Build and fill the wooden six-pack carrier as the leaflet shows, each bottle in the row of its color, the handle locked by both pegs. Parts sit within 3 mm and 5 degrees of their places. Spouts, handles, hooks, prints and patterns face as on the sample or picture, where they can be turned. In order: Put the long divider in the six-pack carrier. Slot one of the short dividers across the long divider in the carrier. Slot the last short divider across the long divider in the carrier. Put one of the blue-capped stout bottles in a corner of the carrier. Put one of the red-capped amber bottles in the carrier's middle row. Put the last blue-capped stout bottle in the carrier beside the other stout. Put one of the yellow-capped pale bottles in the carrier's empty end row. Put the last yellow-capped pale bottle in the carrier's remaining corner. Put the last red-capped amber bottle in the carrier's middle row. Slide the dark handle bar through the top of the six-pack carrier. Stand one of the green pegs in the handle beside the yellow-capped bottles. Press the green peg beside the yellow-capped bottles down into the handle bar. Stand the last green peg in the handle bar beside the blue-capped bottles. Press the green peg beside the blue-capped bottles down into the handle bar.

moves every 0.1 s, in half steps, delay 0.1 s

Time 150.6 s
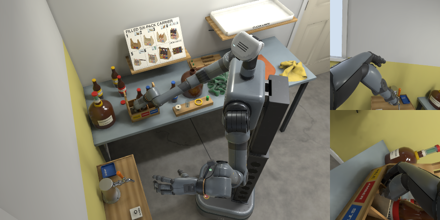C551 R436874551486593535407500464012t517533623i525562624m506562624r487540566e547798555 L493756366442556560582535546096t517513622i529394623m506393625r482393621e575810391

R493500498t501509498i500495499m500496499r500500497
R495500498t500499500i500501500m500500501r500500501
Ri500502501m500501501r500500501
hold
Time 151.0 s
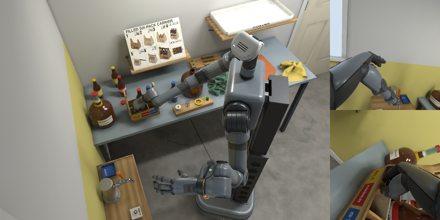C551 R435874550486593535407500464009t517535623i525561624m506561624r487540566e546797553 L493756366442556560582534546096t517513622i529394623m506393625r482393621e575810391

hold
R503492501
R505484502
R503474501
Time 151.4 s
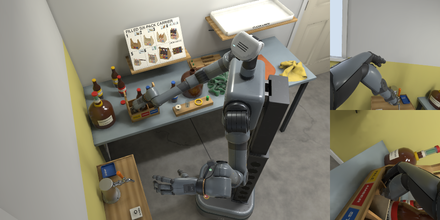C551 R435873550486593535407500464012t517533623i525561625m506561625r487540567e546797554 L493756366442556560582534546096t517513622i529394623m506393625r482393621e575810391

R501468502
R500470500
R500478500
R500488500
